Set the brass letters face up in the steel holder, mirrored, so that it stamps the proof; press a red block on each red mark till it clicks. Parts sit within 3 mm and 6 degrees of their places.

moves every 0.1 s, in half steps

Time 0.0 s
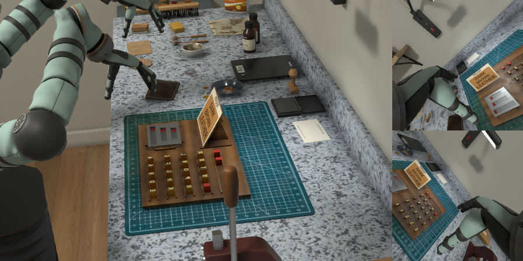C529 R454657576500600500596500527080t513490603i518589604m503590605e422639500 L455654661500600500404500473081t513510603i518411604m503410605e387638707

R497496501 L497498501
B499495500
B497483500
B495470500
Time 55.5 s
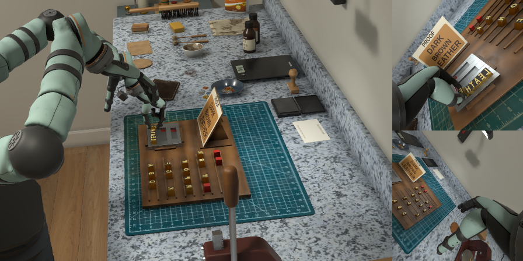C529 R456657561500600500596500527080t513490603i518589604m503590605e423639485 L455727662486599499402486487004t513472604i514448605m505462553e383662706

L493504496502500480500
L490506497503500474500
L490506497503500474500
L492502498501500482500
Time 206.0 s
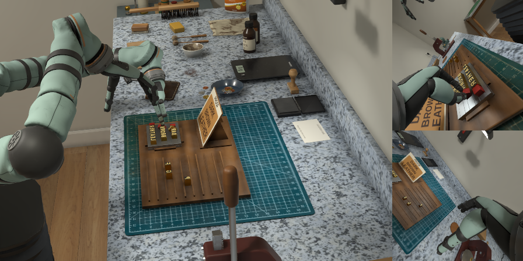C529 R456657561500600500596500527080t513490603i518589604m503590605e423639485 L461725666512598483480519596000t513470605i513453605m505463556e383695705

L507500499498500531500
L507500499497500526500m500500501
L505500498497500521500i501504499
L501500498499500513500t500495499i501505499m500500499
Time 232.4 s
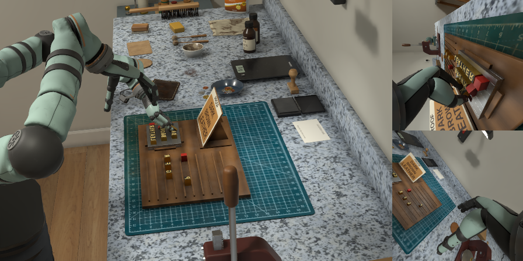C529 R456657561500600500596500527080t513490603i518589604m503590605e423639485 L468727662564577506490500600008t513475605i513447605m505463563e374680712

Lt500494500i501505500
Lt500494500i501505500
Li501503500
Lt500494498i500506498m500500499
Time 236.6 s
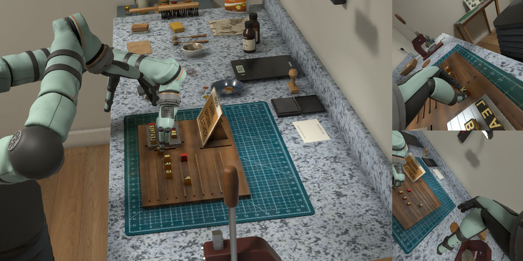C529 R456657561500600500596500527080t513490603i518589604m503590605e423639485 L463729635483598495489504599002t514471604i513450606m506462552e403681688

hold
hold
L498498499498500499500t501490497i502511496
Lt500496499i500504499
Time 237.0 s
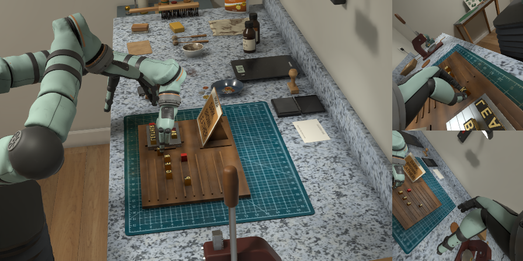C529 R456657561500600500596500527080t513490603i518589604m503590605e423639485 L463729635483598494490504599002t514471605i513450606m506462552e403682688

Lt500501500i500499500
Lt500501500
Lt500502500i500498500
L497498501t500502500i500498500
Lt500504500i500495500m500500501
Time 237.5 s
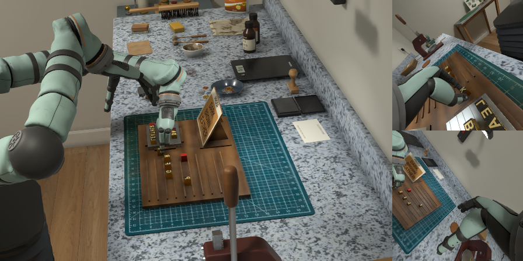C529 R456657561500600500596500527080t513490603i518589604m503590605e423639485 L463729635483598494490504599006t514473605i513448606m506462552e403683688

Li500496500m500503503
Lt499503500m500501505
Lm500501506
L497494501m500500505
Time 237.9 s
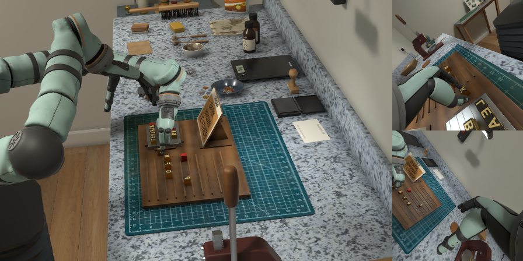C529 R456657561500600500596500527080t513490603i518589604m503590605e423639485 L463729635483598494489504599010t513477605i513444606m506464557e403683688

L497484501i500501500m500500502
L497472501500498500500m500500502e501502498
L496472500503484499500e491502511
L494476503504470498500
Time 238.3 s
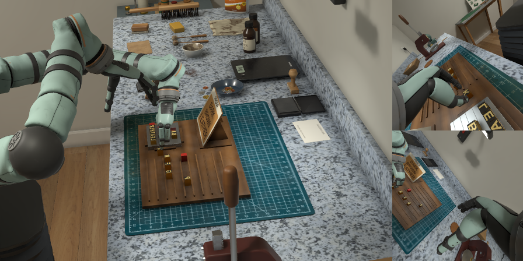C529 R456657561500600500596500527080t513490603i518589604m503590605e423639485 L463725635484598494484503599010t513477605i513445606m506464560e402682690

L495478509504464498500m499500502
L497480514504464498500
L496486519504464498500
L497492521503462499500
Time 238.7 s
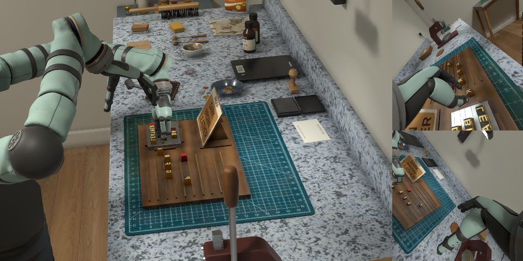C529 R456657561500600500596500527080t513490603i518589604m503590605e423639485 L462722638487599493458501591010t513477605i513445606m505464562e396678697

L497498526504462498500
L496498528504464498500
L496496532504464498500
L496496532505464498500
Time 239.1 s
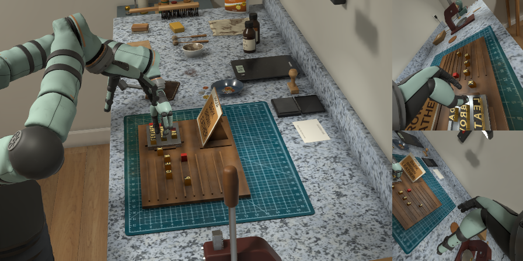C529 R456657561500600500596500527080t513490603i518589604m503590605e423639485 L462722644491599493434499575010t513477605i513445606m505464562e389675703

L497496533505464498500
L496498535504464498500e478476515
L496498535504464498500
L496496532504464498500
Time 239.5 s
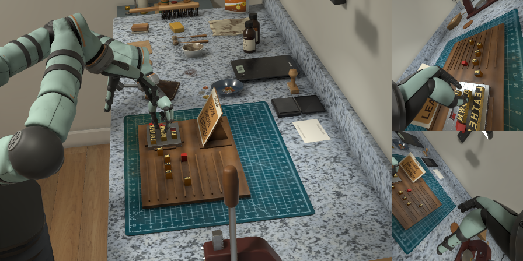C529 R456657561500600500596500527080t513490603i518589604m503590605e423639485 L462722652494600494416498554010t513477605i513445606m505464562e384670707

L497496530505462498500
L498496529505462498500
L497498526504464498500
L497498521504464498500
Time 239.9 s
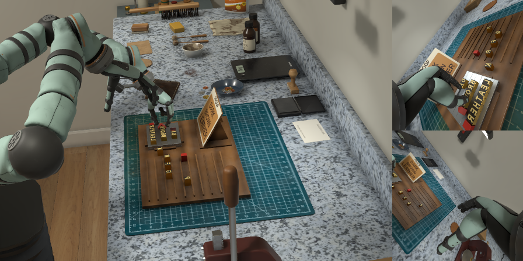C529 R456657561500600500596500527080t513490603i518589604m503590605e423639485 L462722658497600496404498528010t513477605i513445606m505464562e381666708

L496500519505462498500
L497502514505462498500
L498504508505464498500
L498502503504466498500
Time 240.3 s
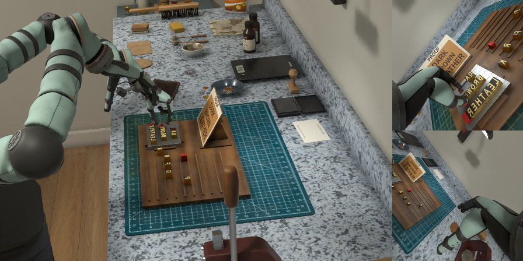C529 R456657561500600500596500527080t513490603i518589604m503590605e423639485 L462723662499600499400499500010t513477605i513445606m505464562e381665708

L497500501504478498500
hold
hold
hold
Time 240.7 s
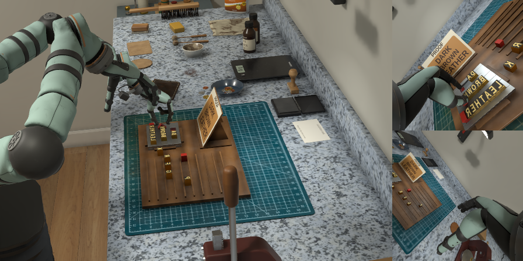C529 R456657561500600500596500527080t513490603i518589604m503590605e423639485 L462723662500600500400500490010t513477605i513445606m505464562e382664707

L497506501
L497516501
L497516501
L498512499
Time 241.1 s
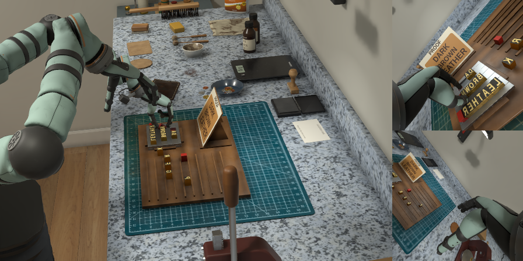C529 R456657561500600500596500527080t513490603i518589604m503590605e423639485 L462726662500600500400500490010t513477605i513445606m505464562e383666707

L498508499
L498504499
hold
Lt500501500
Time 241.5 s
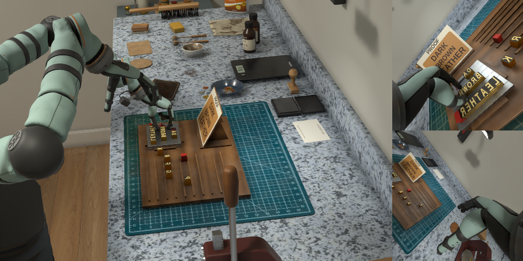C529 R456657561500600500596500527080t513490603i518589604m503590605e423639485 L462728662500600500400500490009t513476605i513445606m505464562e383667707

L497498501
hold
hold
Lt500498500i500504500
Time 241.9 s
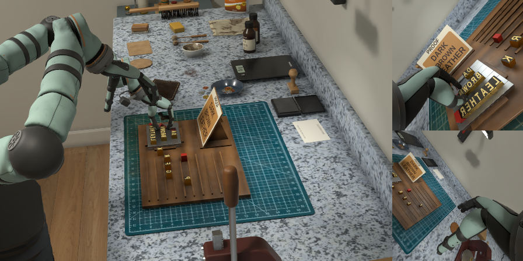C529 R456657561500600500596500527080t513490603i518589604m503590605e423639485 L462728662500600500400500490009t513476604i513445606m505464562e383667707

Lt500496500i500506500
Lt500495500i500507500
Lt500501500i501507500
Lt500496499i501506498
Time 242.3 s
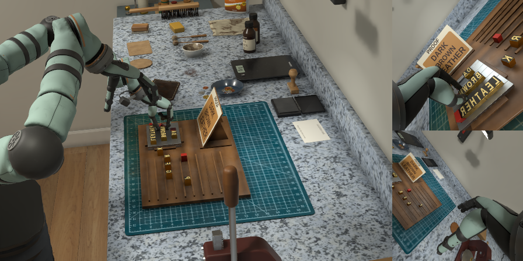C529 R456657561500600500596500527080t513490603i518589604m503590605e423639485 L462728662500600500400500490006t513475605i513450607m505464562e383667707

Lt501491497i502510496m500500498
Lt501484495i502513494m501500497
hold
Lt501485495i502513495m500500497
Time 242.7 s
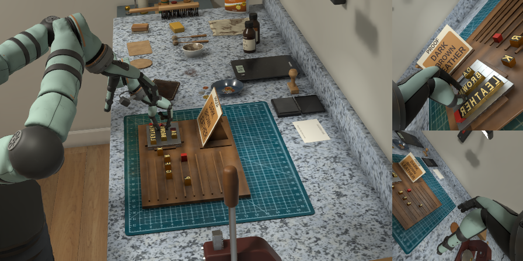C529 R456657561500600500596500527080t513490603i518589604m503590605e423639485 L462728662500600500400500490004t513474604i513450605m506464559e383667707

L498492499m500500497
L498486499
L498478499
L497472498t502486496i502514495m500500497
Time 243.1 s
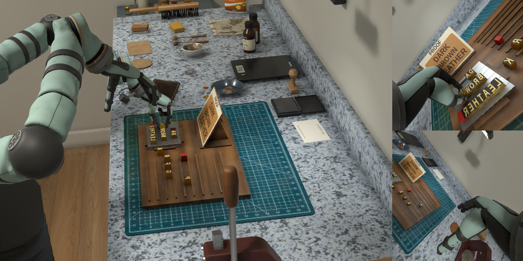C529 R456657561500600500596500527080t513490603i518589604m503590605e423639485 L462725662500600500400500490004t513473604i514450606m505464557e383666707

L497470494
L495470484
L491480463
L489490443m500499499
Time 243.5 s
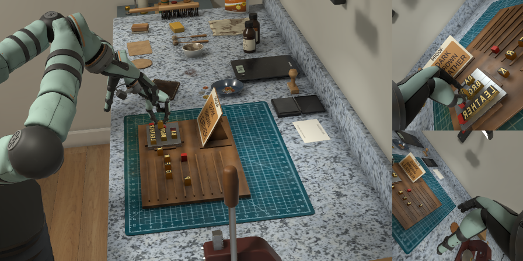C529 R456657561500600500596500527080t513490603i518589604m503590605e423639485 L461720656500600500400500490004t513473604i514450606m505464554e384663706

L487496426
L485498413e546490464
L483498408
L483498408
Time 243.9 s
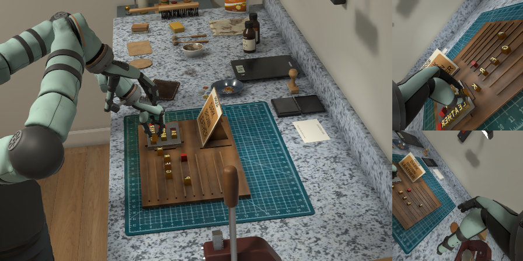C529 R456657561500600500596500527080t513490603i518589604m503590605e423639485 L458721638500600501400500490004t513473604i514450606m505463553e393661699

L486506419
L487514433
L488518452
L492520470
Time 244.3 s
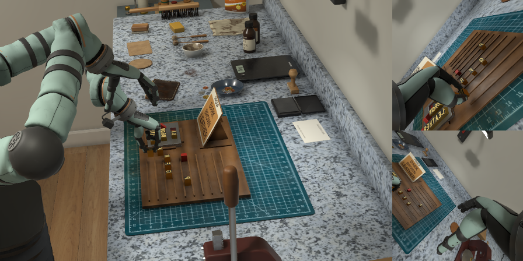C529 R456657561500600500596500527080t513490603i518589604m503590605e423639485 L456724624500600501400500490004t513473604i514450606m505463553e402662689

L495512485t503486496m500499499
hold
hold
hold
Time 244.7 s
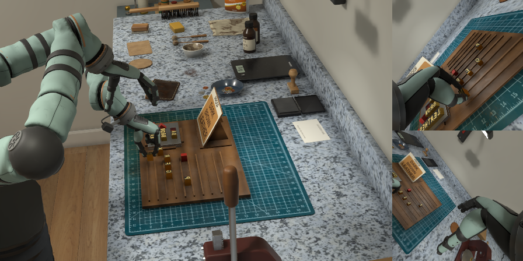C529 R456657561500600500596500527080t513490603i518589604m503590605e423639485 L455726623500600500400500490005t514473605i514450606m505462553e403664688

hold
hold
Le499536506
Le498570512
Le496584511
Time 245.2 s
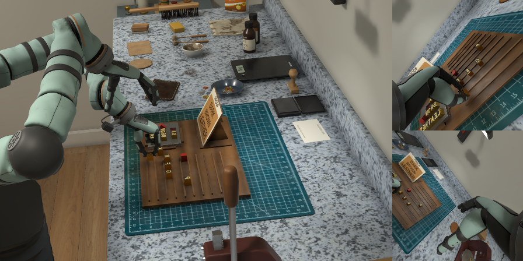C529 R456657561500600500596500527080t513490603i518589604m503590605e423639485 L455725623500600500400500490005t514473605i514450606m505462552e403671689

Le495588504
Le492588498
Le492576493
hold
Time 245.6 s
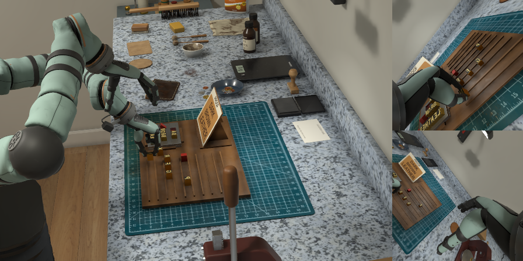C529 R456657561500600500596500527080t513490603i518589604m503590605e423639485 L455725623500600500400500490005t514473605i514450606m505462552e401688689

hold
hold
L497498501
L498508499503498499500
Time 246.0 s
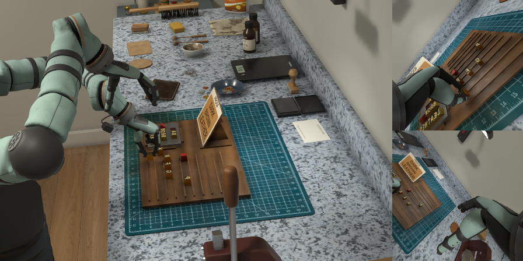C529 R456657561500600500596500527080t513490603i518589604m503590605e423639485 L455726623500600501400500490005t514473605i514450606m505462552e401689689

L498516499504496498500
L498514499
L497506501
hold
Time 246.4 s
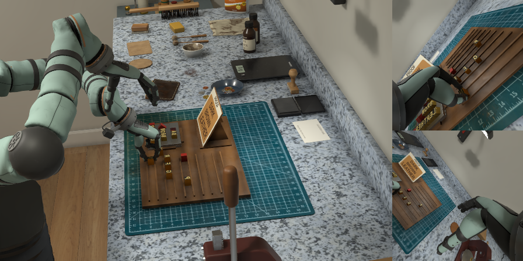C529 R456657561500600500596500527080t513490603i518589604m503590605e423639485 L455729623501600502401501489005t514473605i514450606m505462552e401691688

L497498501
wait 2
Lt502489497i501511497
Lt501496499i500504499
Lt500501500i500499500
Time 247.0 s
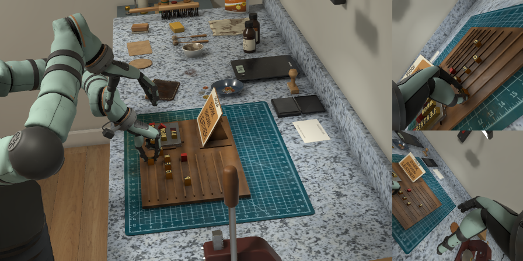C529 R456657561500600500596500527080t513490603i518589604m503590605e423639485 L455729623501600502401501489005t514473605i514449606m505462552e401691688

Lt500502500
Lt500502500i500499500
Lt500502500i500498500
Lt500503500i500497500
Lm500500501
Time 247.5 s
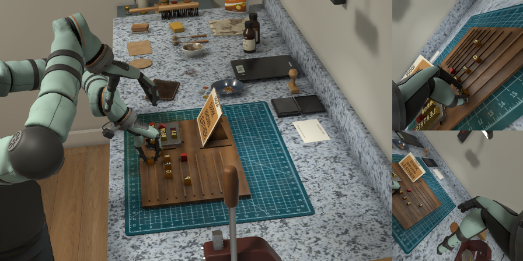C529 R456657561500600500596500527080t513490603i518589604m503590605e423639485 L456729623501600502401501489010t514477605i514447606m505462552e401691688

Lt499501500i499498499m500501504
Lt499499500m500502506
L497496501m500502506
L497484501499502502500
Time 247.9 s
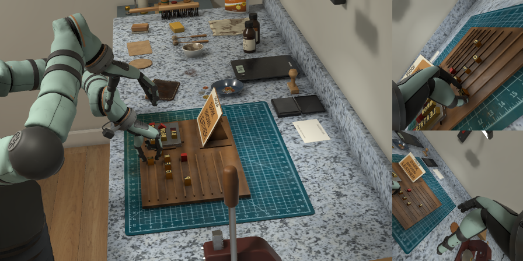C529 R456657561500600500596500527080t513490603i518589604m503590605e423639485 L455729623501600502401501489010t513477605i513445605m505464558e401691688

L499474502497506501500m500501503
L498472503502516497500m500500502
L496476507509528492500m500500502
L496478511512532491500
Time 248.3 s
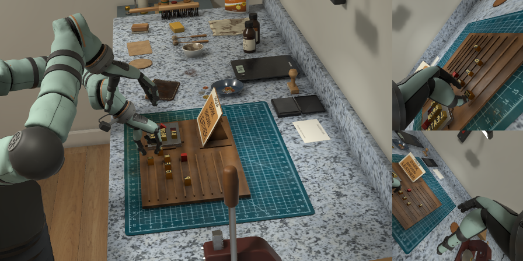C529 R456657561500600500596500527080t513490603i518589604m503590605e423639485 L456724624504600504400504501010t513477605i513444605m505464561e400689691

L497480517513532489500m500499501
L497486521513534489500m500499501
L498494529513532489500
L499498534513532489500
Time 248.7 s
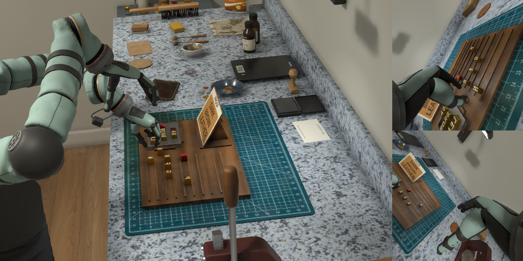C529 R456657561500600500596500527080t513490603i518589604m503590605e423639485 L456722629514598512404510526010t513477605i513444605m506463562e395689697

L499498538512532491500
L499498543512532491500
L499498546513532489500
L500498548513532489500
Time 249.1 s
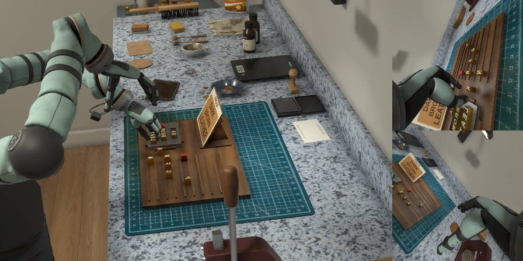C529 R456657561500600500596500527080t513490603i518589604m503590605e423639485 L457722638525595517415514550010t513477605i513444605m506463562e385689704

L502498549513532489500
L502498549513534489500
L500498548513534489500
L500498548513532489500
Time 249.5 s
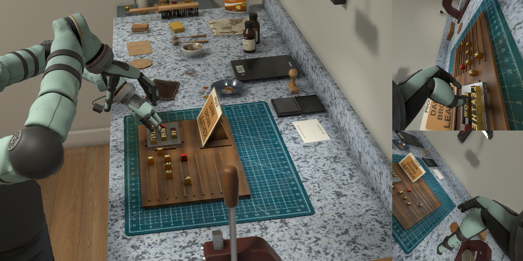C529 R456657561500600500596500527080t513490603i518589604m503590605e423639485 L458722649538591518431514571010t513477605i513444605m506463562e375687711

L501498547512532491500
L500498544512532491500
L500498541513532489500
L500498537513534489500
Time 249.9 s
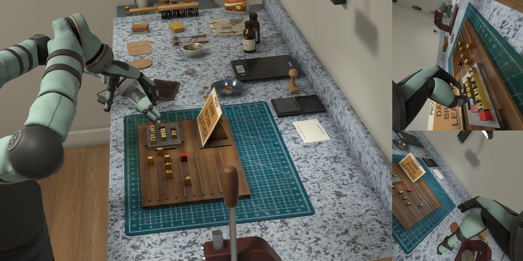C529 R456657561500600500596500527080t513490603i518589604m503590605e423639485 L459722659549586516452511587010t513477605i513444605m506463562e368683715

L500500532513534489500
L500504525514532487500
L498508520514532487500
L497508514515534490500
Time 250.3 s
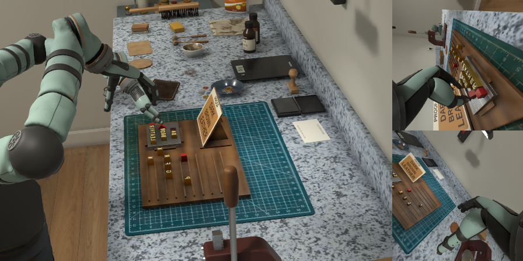C529 R456657561500600500596500527080t513490603i518589604m503590605e424639485 L459723665559580510476506597010t513477605i513444605m506463562e365683716

L498506508514530492500
L498502503508518493500
hold
L498498499
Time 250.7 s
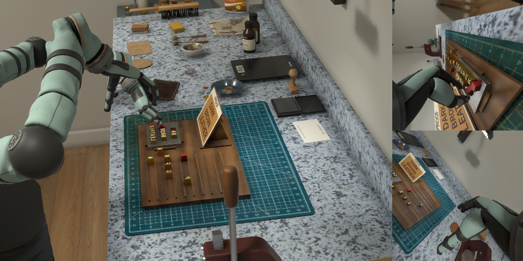C529 R456657561500600500596500527080t513490603i518589604m503590605e424639485 L460724666564576506490500600010t513477605i513444605m506463562e365686716

hold
Lt500499500i500502500
L498502499t500495499i500503499
L497508501501500503500t500499500i500501500
L497510501
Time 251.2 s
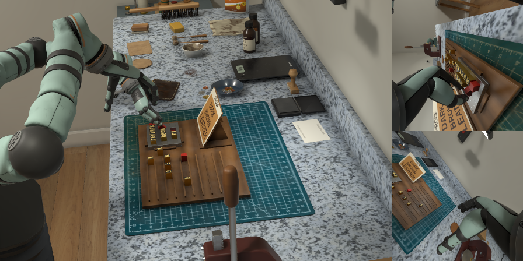C529 R456657561500600500596500527080t513490603i518589604m503590605e424639485 L460725666564577506490500600007t513474604i513447605m506463562e365686716

L497508498
L497506498
L498504499
hold
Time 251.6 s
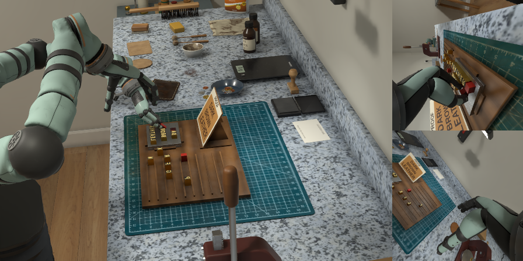C529 R456657561500600500596500527080t513490603i518589604m503590605e424639485 L459727666563577506490500600008t513475605i513446605m506463562e365687715

Li499500500
hold
hold
Lt500494500i500504501
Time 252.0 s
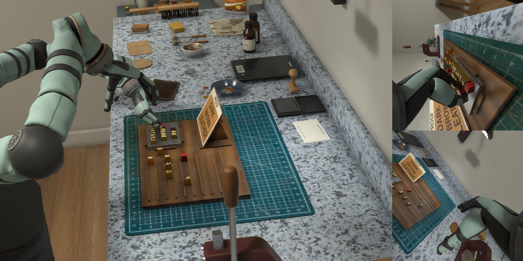C529 R456657561500600500596500527080t513490603i518589604m503590605e424639485 L459727666563577506490500600008t513475605i513446605m506463562e365687715

hold
Lt500494500i501506500
Lt500499499i501506499
Lt500494498i501508498
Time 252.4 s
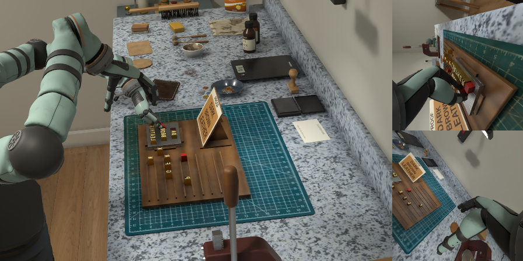C529 R456657561500600500596500527080t513490603i518589604m503590605e424639485 L459727666563577506490500600003t513472605i513450606m506463562e365687715

Lt501488496i502512496m500500497
Lt502484494i503515494
hold
L497494501t501485495i502515494m500500497
